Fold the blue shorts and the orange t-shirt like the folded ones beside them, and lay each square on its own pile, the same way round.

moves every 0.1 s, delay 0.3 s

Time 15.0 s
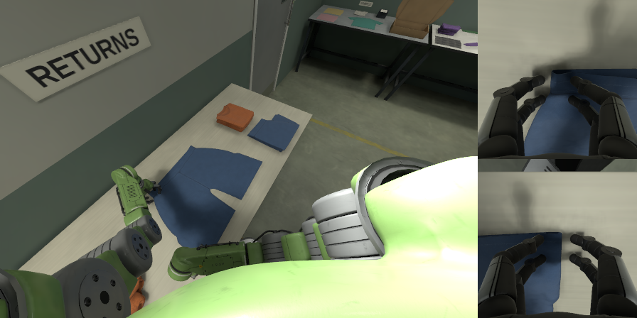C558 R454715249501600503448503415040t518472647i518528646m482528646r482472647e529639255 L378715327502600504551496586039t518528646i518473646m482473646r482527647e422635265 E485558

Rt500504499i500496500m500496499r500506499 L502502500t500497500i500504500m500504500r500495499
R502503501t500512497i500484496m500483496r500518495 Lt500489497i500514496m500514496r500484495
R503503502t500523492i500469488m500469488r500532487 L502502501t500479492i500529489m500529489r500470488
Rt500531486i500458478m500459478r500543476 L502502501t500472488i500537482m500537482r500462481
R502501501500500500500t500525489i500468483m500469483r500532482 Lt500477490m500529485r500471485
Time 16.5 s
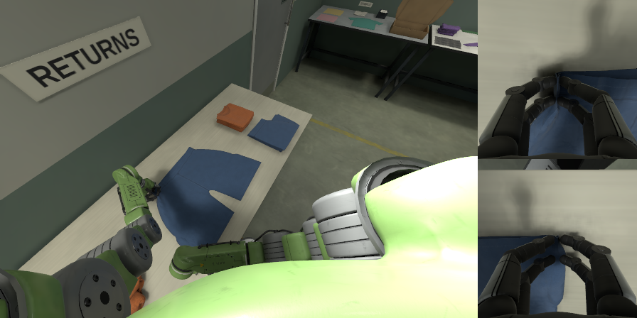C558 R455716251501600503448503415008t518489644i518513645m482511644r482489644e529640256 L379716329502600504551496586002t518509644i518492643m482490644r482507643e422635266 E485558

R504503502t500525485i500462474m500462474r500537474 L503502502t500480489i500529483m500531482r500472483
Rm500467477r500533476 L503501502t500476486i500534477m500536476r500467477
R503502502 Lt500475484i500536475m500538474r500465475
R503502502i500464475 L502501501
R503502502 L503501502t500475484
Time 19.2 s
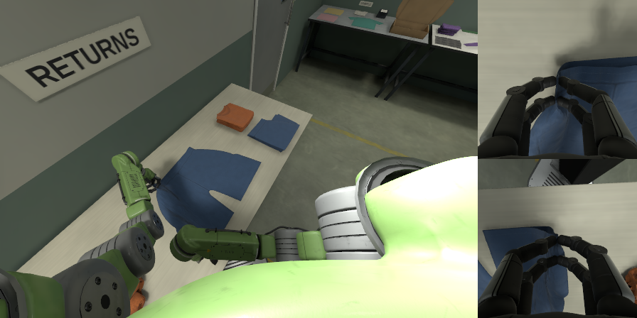C558 R461691261500600500444500417000t518493643i518507643m482504642r482495642e538636257 L383701335500600500557500582000t518508644i518492643m482491644r482506643e424634269 E485558

R507482509500502500500 L504489505
R507482509500502500500 L504489505500502500500
R507482510500503499500 L504488505500503500500
R507482510 L504489505
R507483510500502500500 L505489506500502500500
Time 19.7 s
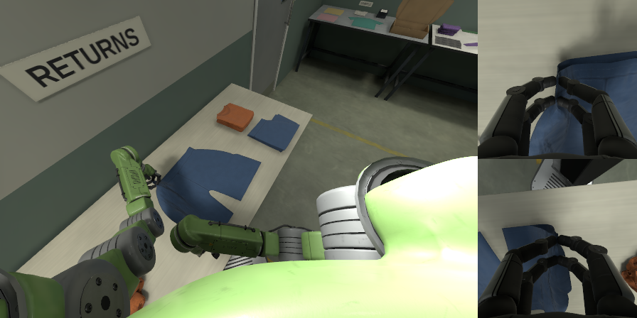C558 R465680266500600500440500420000t518493643i518507643m482504642r482495642e540632257 L385696338500600500561500579000t518508644i518492643m482491644r482506643e424632271 E485558

R507483511501503500500 L505489506500502500500
R508482512501503500500 L504489507500503500500
R508484511500502500500 L504491506
R505490506 L503494503500501500500
L502497500
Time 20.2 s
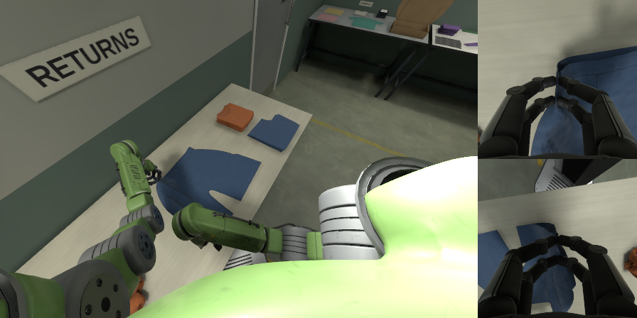C558 R467671272500600500436500423000t518493643i518507643m482504642r482495642e540629257 L387691341500600500564500577000t518508644i518492643m482491644r482506643e424631273 E485558

hold
hold
hold
hold
hold
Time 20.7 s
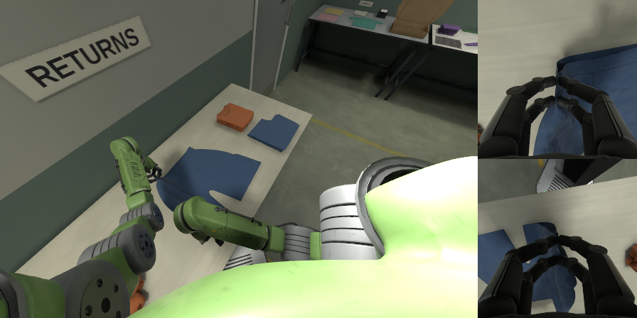C558 R469668274500600500435500424000t518493643i518507643m482504642r482495642e541627257 L387689342500600500565500576000t518508644i518492643m482491644r482506643e424630274 E485558

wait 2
B501499501
B504494503
B508487507
B513479512
L504499502 B519471517
B524464520
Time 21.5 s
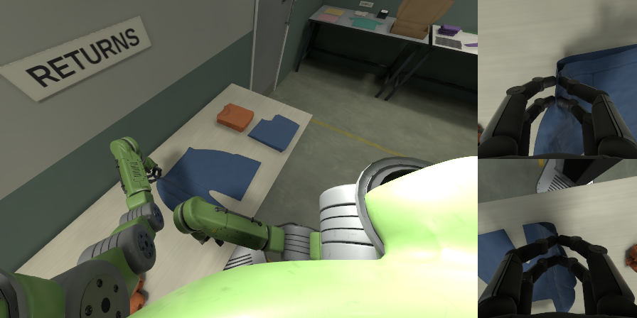C558 R469668275500600500435500424000t518493643i518507643m482504642r482495642e543627259 L388689343500600500565500576000t518508644i518492643m482491644r482506643e426630276 E485558

B527458524
B531453527
B534449530
B537446531
B538443533
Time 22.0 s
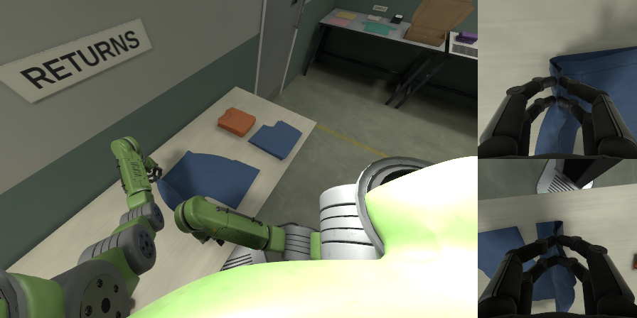C558 R469668275500600500435500424000t518493643i518507643m482504642r482495642e543627260 L388689343500600500565500576000t518508644i518492643m482491644r482506643e426630277 E485558

B539442534
B539441534
B539441534
B538443533
B537446531
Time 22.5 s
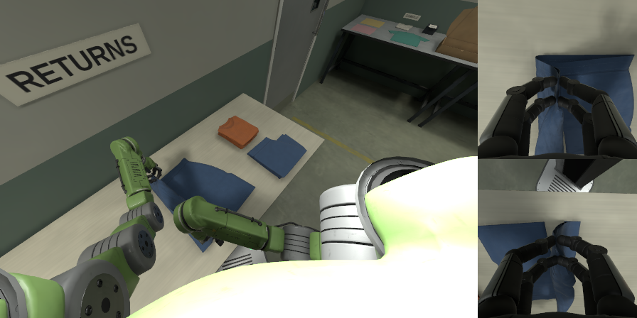C558 R469668275500600500435500424000t518493643i518507643m482504642r482495642e543627261 L387689342500600500565500576000t518508644i518492643m482491644r482506643e426630277 E485558

B534450529
B530454527
B526460524
B522466519
B518473515
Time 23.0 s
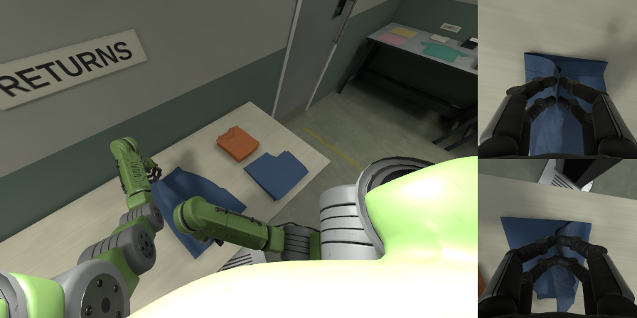C558 R468668274500600500435500424000t518493643i518507643m482504642r482495642e542627259 L387689342500600500565500576000t518508644i518492643m482491644r482506643e425630275 E485558

B513480511
B508488507
hold
hold
hold
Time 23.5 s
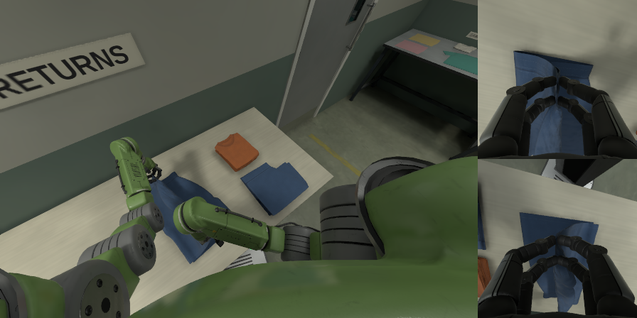C558 R468668274500600500435500424000t518493643i518507643m482504642r482495642e540627256 L387689341500600500565500576000t518508644i518492643m482491644r482506643e423631273 E485558

hold
hold
hold
hold
hold
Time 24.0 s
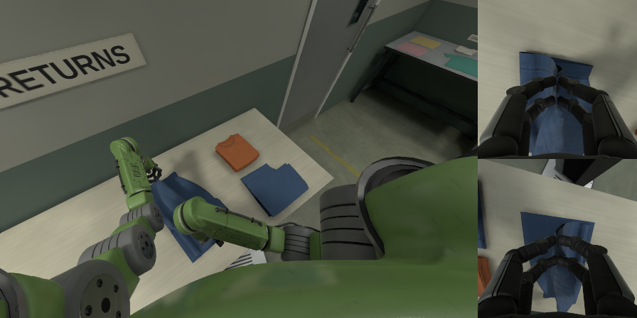C558 R469668275500600500435500424000t518493643i518507643m482504642r482495642e541627258 L388689342500600500565500576000t518508644i518492643m482491644r482506643e425630275 E485558

hold
hold
hold
hold
hold
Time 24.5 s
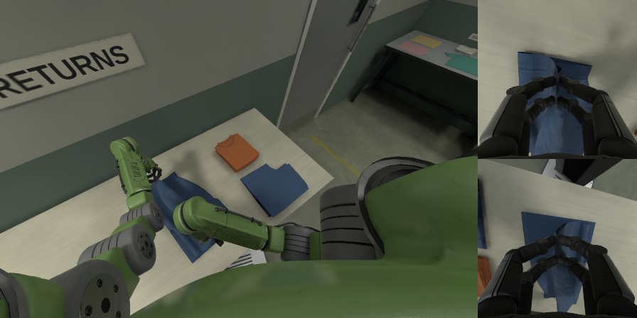C558 R469668274500600500435500424000t518493643i518507643m482504642r482495642e541627257 L387689342500600500565500576000t518508644i518492643m482491644r482506643e424630274 E485558

R501502500 L501501500
R501508500e500509500 L501508500e500508501
R501516499e500517500 L501516499e500517501
R501522499e500522500 L501522499e500522500
R501523499e500523500 L501522500e500521501
